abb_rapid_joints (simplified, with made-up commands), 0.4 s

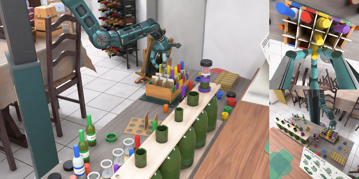R joints 7 21 81 17 -66 153, 562 -34 148, 0 0 -100, -95 -30 0, 17, tips 0 -16 151, 15 9 151, -16 9 151. Torso joints 750. Base. Camera -242 -1294 751, 41 80 -44, 88 -47 -4
MoveAbsJ [7.5,21.0,81.0,17.2,-65.7,153.2], v10, fine, tool0;
g_MoveTo 17.2;
Set_thumb [0.0,-15.7,151.3];
Set_index [14.8,8.5,151.2];
Set_middle [-15.5,9.0,151.4];
Set_torso [750.5];
Set_base [0.0,0.0,0.0];

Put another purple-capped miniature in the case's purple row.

MoveAbsJ [8.1,22.0,88.1,15.8,-73.2,156.4], v100, fine, tool0;
g_MoveTo 29.0;
Set_thumb [0.0,-22.4,152.3];
Set_index [20.1,11.3,152.2];
Set_middle [-20.0,12.3,152.5];
